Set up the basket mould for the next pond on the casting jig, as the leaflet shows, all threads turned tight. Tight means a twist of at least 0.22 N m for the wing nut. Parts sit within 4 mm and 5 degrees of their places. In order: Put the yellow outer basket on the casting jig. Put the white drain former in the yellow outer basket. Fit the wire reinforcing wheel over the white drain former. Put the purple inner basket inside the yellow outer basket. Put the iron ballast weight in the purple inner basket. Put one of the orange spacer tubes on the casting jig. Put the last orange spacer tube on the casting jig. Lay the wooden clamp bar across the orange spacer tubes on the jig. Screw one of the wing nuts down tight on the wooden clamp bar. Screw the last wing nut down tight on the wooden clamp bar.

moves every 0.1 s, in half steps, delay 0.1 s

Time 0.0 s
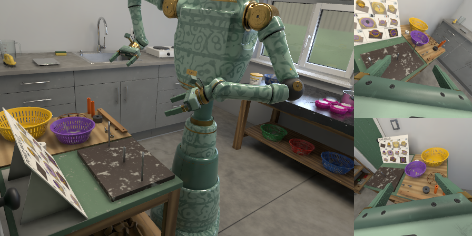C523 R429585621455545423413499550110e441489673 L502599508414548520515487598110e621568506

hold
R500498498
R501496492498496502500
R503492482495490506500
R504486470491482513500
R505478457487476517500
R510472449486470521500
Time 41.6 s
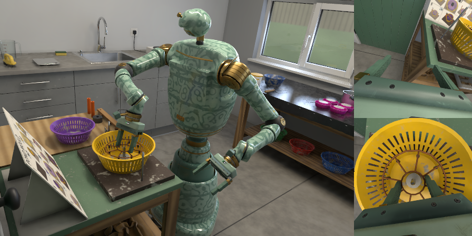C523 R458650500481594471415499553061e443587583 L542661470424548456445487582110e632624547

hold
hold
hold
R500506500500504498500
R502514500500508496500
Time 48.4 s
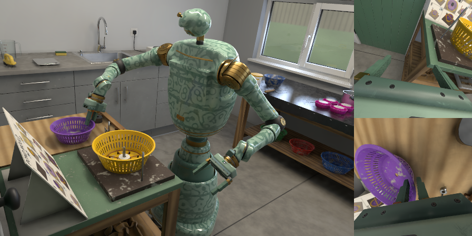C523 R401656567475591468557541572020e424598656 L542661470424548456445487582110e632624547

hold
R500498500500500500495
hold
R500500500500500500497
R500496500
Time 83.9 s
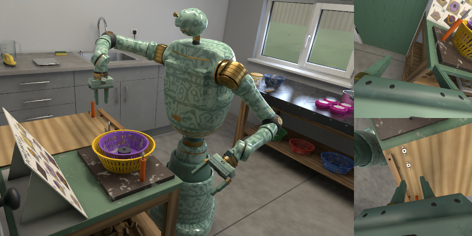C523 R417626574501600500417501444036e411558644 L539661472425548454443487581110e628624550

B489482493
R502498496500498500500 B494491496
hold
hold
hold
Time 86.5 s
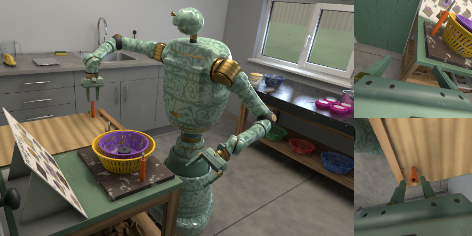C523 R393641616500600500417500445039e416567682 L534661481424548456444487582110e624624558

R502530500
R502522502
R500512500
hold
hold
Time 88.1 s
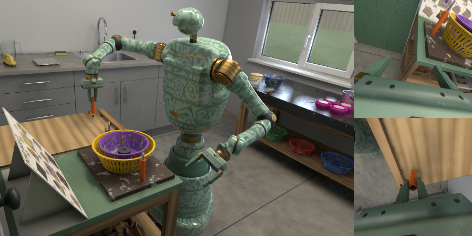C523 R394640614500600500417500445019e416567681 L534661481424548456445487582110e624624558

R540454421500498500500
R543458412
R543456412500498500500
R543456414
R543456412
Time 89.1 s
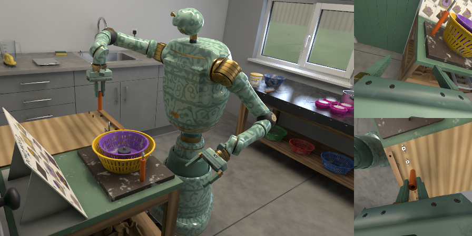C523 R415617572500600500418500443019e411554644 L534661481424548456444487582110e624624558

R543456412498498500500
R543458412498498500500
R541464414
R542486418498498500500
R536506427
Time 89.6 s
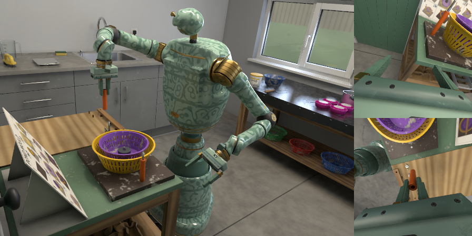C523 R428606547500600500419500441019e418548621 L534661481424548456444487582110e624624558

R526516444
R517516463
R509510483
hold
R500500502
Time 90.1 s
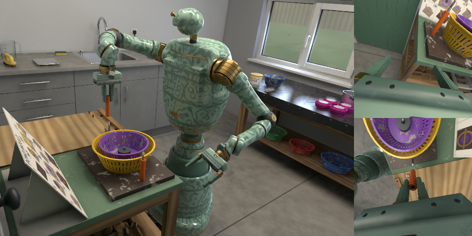C523 R433609536500600500419500441019e424550608 L534661481424548456444487582110e624624558

hold
hold
hold
R505504490
R508510479
R510514475
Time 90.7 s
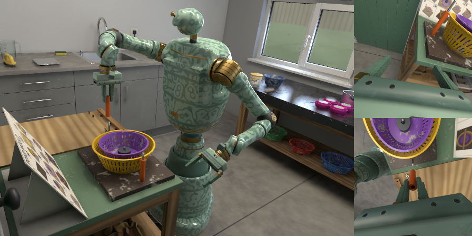C523 R434609535500600499419500441019e425550607 L534661481424548456444487582110e624624558

R510512479
R507510489
R502508498
R500510500
R500512500
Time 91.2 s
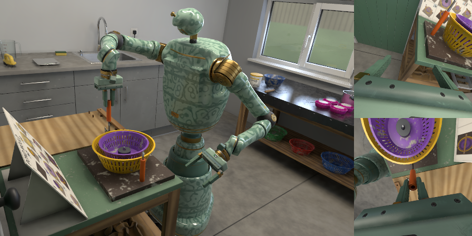C523 R436613531500600499419500441019e427553603 L534661481424548456444487582110e624624558

R500516500
R500522502
R500524502
R500522500
R502514500
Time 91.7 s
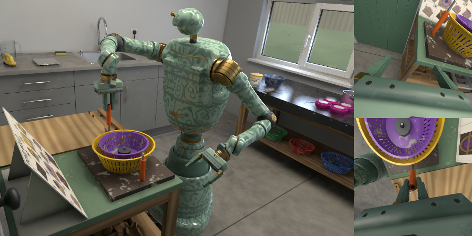C523 R435618531500600499419500441019e426556603 L534661481424548456444487582110e624624558

hold
hold
hold
R498506500
R496502498
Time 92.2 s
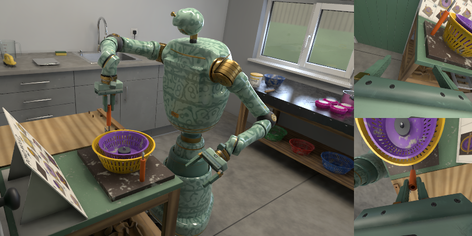C523 R436618531500600499419499441019e426556603 L534661481424548456445487582110e624624558

R500502498
R504502498
R504502502
R502502506
R498502506
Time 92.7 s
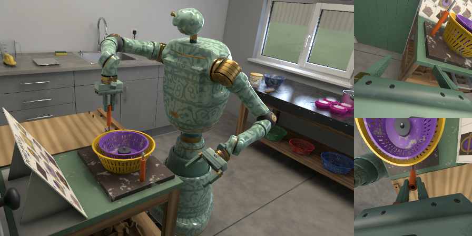C523 R436618531500600499419499441019e427556602 L534661481424548456445487582110e624624558

R496498504
R496498500
R498500496
R500504496
R502506500
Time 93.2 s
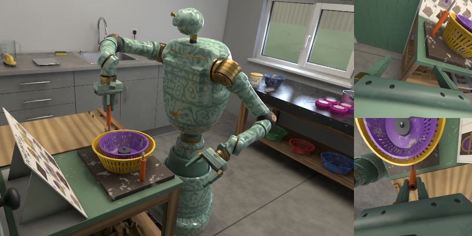C523 R435619531500600500419500441019e426556603 L534661481424548456445487582110e624624558

hold
hold
hold
R502518500
R502538500
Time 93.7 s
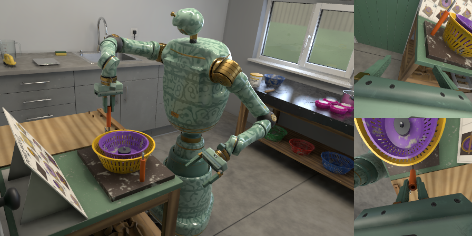C523 R436620531500600499419500441019e426557603 L534661481424548456445487582110e624624558

R502554500
R500560500
R502564502
R502564502
R502558500
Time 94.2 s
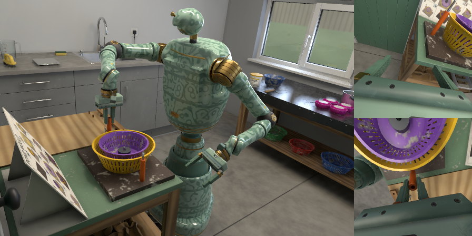C523 R436633531500600500419500441019e426565601 L534661481424548456444487582110e624624558

R502548500
R502534500
R502524500
hold
hold
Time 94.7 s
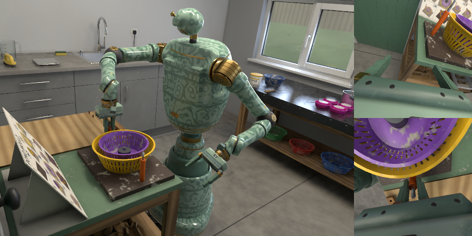C523 R436645531500600500419500441019e426572600 L534661481424548456445487582110e624624558

R502498500
hold
R502498500500498500511
hold
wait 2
R498496502
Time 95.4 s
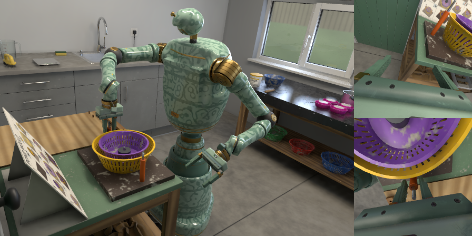C523 R436645531500600500420500440030e427572600 L534661481424548456444487582110e624624558

R498478502
R500456500
R500428500
R496416506498500498505
R480444532496500494500
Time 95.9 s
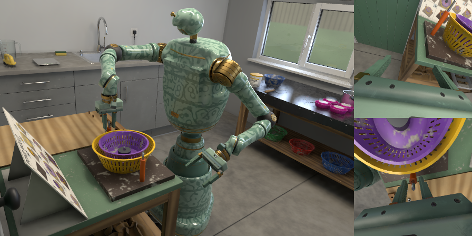C523 R436637531500600499420499440030e426567601 L534661481424548456444487582110e624624558

R463488559491500493505
R452522580489500491500
R455536590489500491505
R476544596489500491500
R496544599489500491504
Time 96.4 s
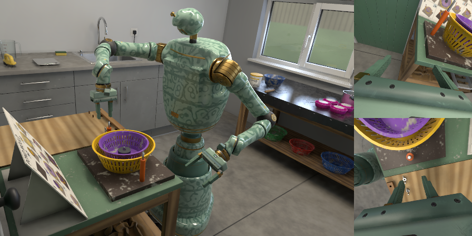C523 R427634546506599491420500440045e414566621 L534661481424548456445487582110e624624558

R518544599489498491500
R534542596491498491503
R534544596491500491500
R526546596489500491500
R513548591491500493500
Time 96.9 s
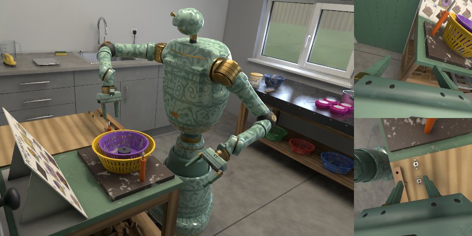C523 R430646572513597482420500440052e409574650 L534661481424548456445487582110e625624558

R505546582493498493500
R499534560494498495500
R497524540496500496500
R500512522
hold
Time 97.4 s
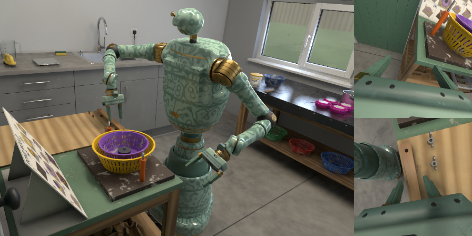C523 R431656590519595475420500440052e412579671 L534661481424548456445487582110e624624558

hold
hold
R502512496500502500500
R503526492500504500500
R505532492
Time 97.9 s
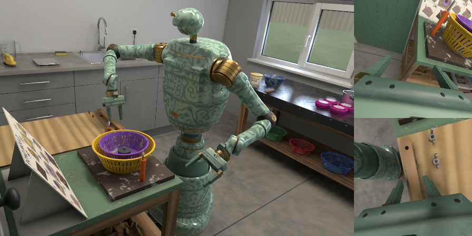C523 R432658591519595475420500440052e413580672 L534661481424548456445487582110e624624558

R505528492
R505524494
R504518496
R502510498
hold
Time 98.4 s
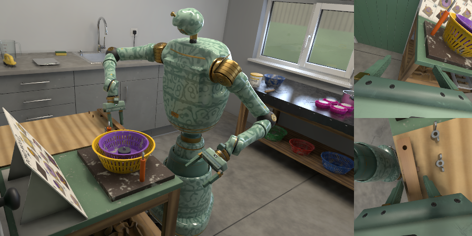C523 R433665589518595475419500441052e412583668 L534661481424548456444487582110e624624558

hold
R500498500500500500465
hold
hold
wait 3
R502486500
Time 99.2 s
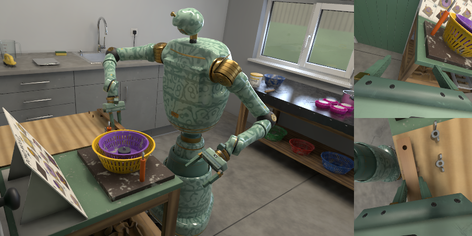C523 R433665589518595475419500441029e412584668 L534661481424548456444487582110e624624558

R502468494
R502450478
R507436457
R507426443e486466455
R507420437
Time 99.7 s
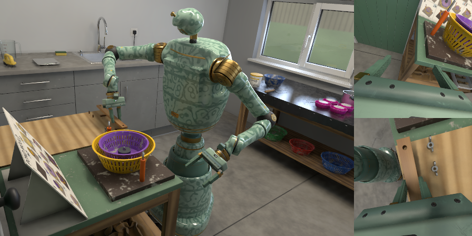C523 R433656584518595475419500441029e411580665 L534661481424548456444487582110e624624558

R507420435
R509422433
R509422431498500502500
R509424433
R509438437
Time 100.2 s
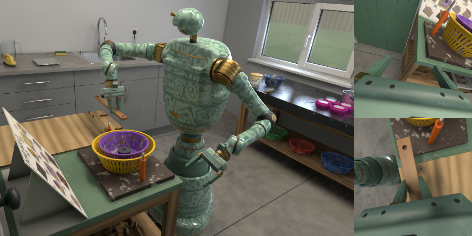C523 R436635567518595475419500441029e409571650 L534661481424548456444487582110e624624558

R509458441500498500500
R506486453
R504508470
R503512486
R502506496
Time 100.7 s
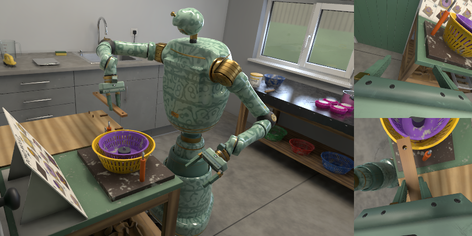C523 R438627553518595475420500440029e410568637 L534661481424548456444487582110e624624558

hold
hold
hold
B500505500
B501515500
B502526499
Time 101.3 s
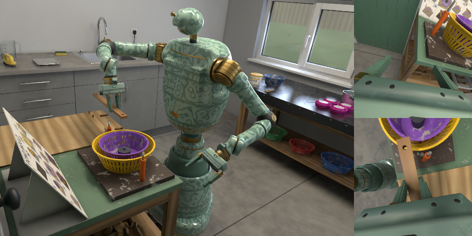C523 R438628552519595474420500440029e411568636 L535661481424548456444487582110e625624557

B503535499
B503543499
B504549499
B504554499
B504556499
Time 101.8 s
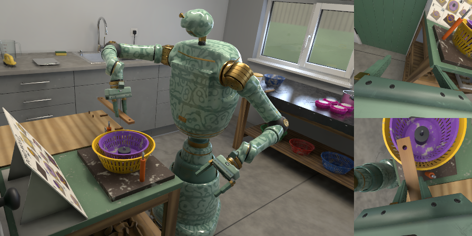C523 R448628539518595474420500441029e422568621 L544661468424548456445487582110e636624542

B504556499
B505554498
B504549498
B503543499
B502535500
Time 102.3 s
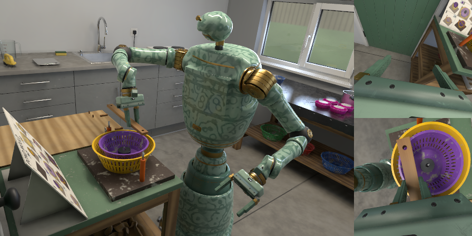C523 R465627516518595474419499441029e439568599 L561661444424548457445487583110e653624518

B502525500
B502515500
hold
hold
hold
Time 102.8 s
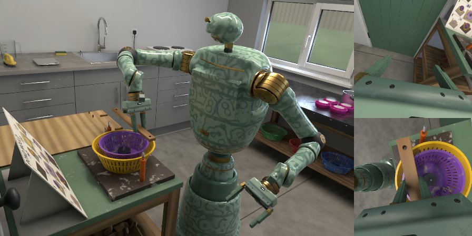C523 R473628505518595475419500441029e446568589 L569662433424548457445487583110e660624509

hold
hold
hold
hold
R503494484
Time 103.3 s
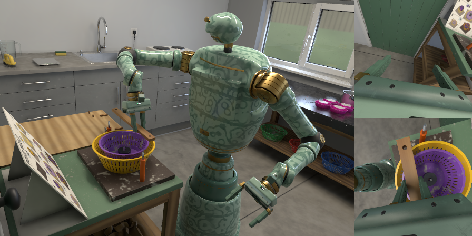C523 R473628505518595474419500441029e446568589 L569661433424548457445487583110e660624509

R505488463
R507488443
R509494435
R508502445
R505508461
